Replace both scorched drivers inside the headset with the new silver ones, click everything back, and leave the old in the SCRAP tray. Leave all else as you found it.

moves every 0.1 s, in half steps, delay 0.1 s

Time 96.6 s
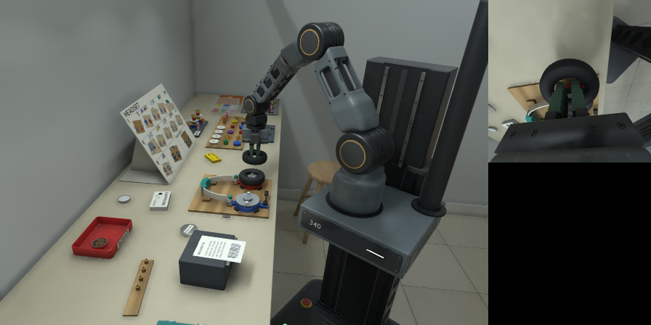C526 R515635540500600500599500488011e554526493

R488500395
R488500397
R486500395
R486500397
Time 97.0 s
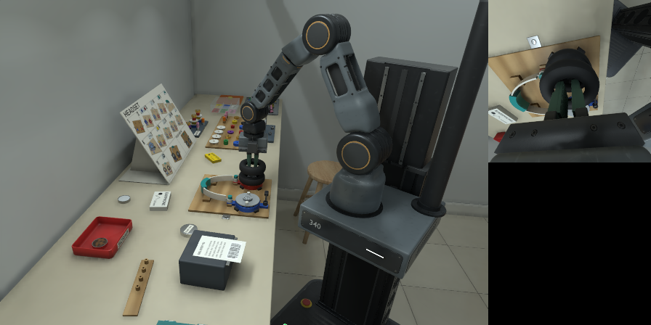C526 R512634518500600500599500488011e555521482

R486504397
R487508399
R489520411
R490532431
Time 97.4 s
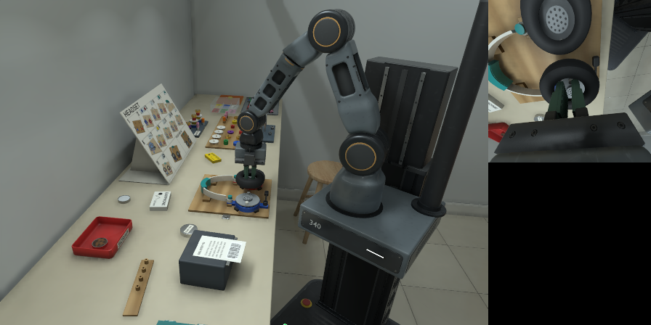C526 R510635496500600500599500488011e555518473

R494536460
R498532484
R499520496
hold
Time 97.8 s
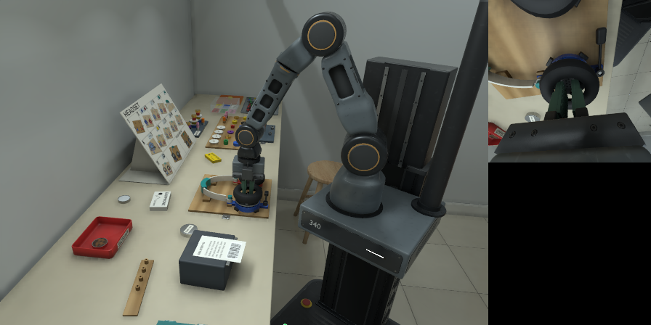C526 R508642486500600500599500489011e550520471

hold
hold
R500504502
R500510502
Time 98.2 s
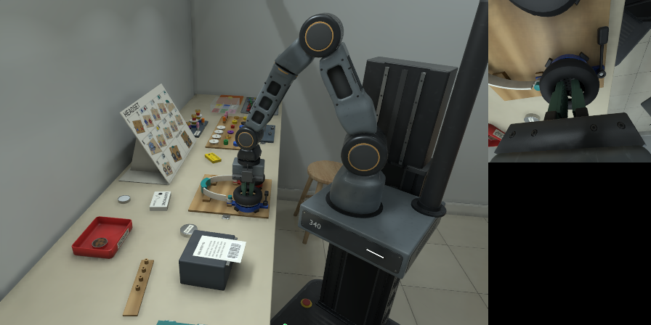C526 R508643486500600500599500488011e549520471

R500512500
R500510500
R500506500
hold
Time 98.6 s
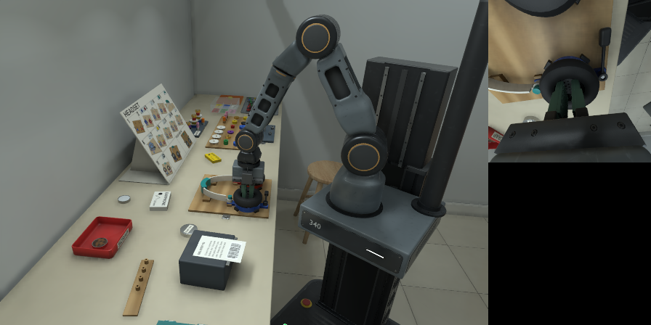C526 R508645486500600500599500488011e547521472

hold
R500500500500500500495
hold
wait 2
R500500500500500500505
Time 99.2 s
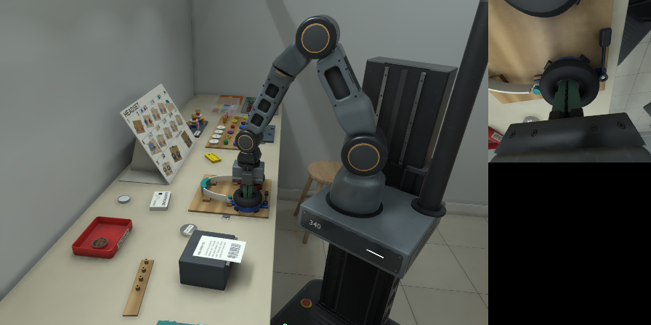C526 R508645486500600500599500488002e547521472

hold
R500496500
R500490500
R500486500
R500484500
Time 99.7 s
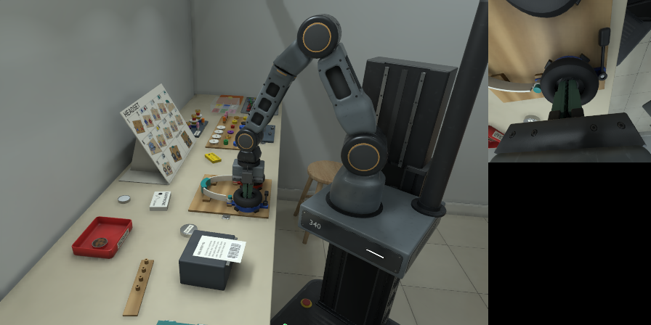C526 R508643486500600500599500488003e548521472

R500488500500500500540
R500494500500500500540
R500498500500500500538
hold
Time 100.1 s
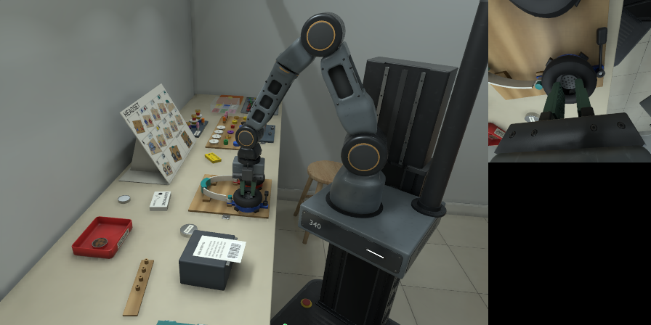C526 R508641486500600500599500488025e550520471

R500500500
hold
hold
hold
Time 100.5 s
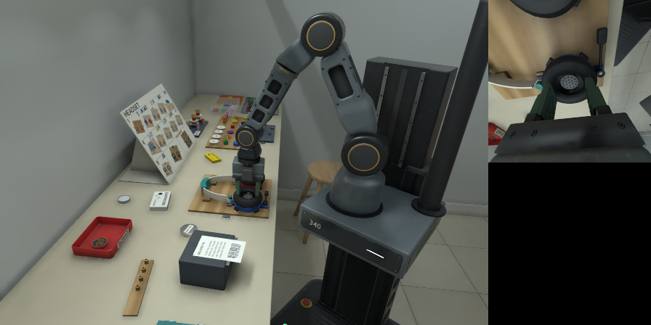C526 R508641486500600500599500488050e550520471

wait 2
R500508500
R500516500
R500518500
R500520500
R500524500
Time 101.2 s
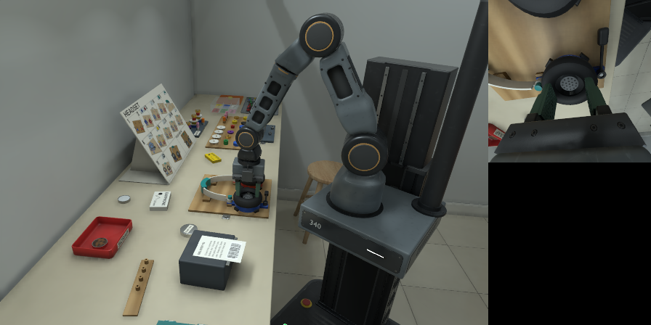C526 R508643486499600500599501488050e549520471

R500528500
R500530500
hold
hold
R500510500
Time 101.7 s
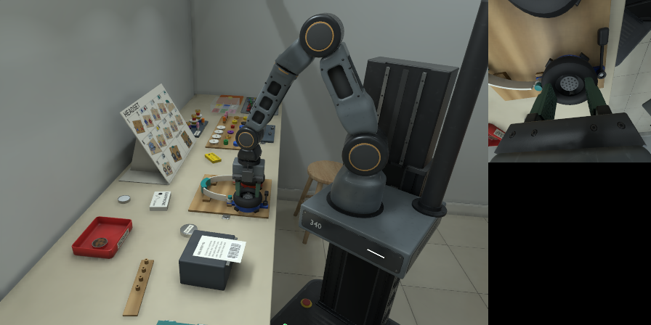C526 R508643486500600500599500488050e549520471

R503488506500498500500
R515468530500490500500
R531456558500480500496
R543468583500476500500
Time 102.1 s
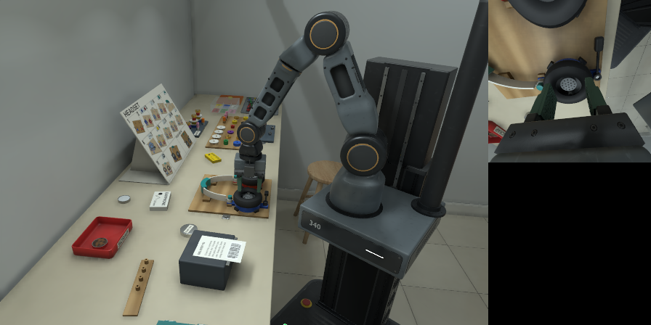C526 R510638491500600500600500493050e552519471

R547484594500474500500
R550496602500472500500
R552500601500472500500
R549506594502474500500
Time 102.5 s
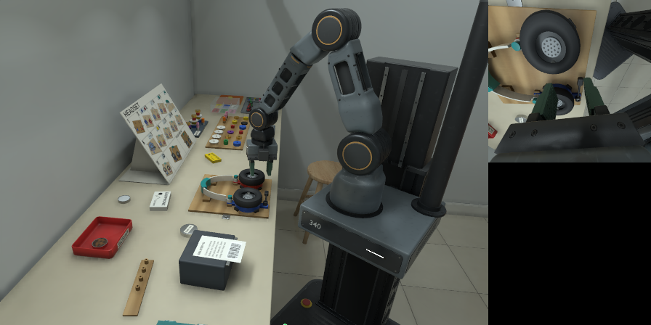C526 R520635510499600499599501512046e559518477

R543512585502476500500
R531518558502482498500
R518522536502488498500
R506514515
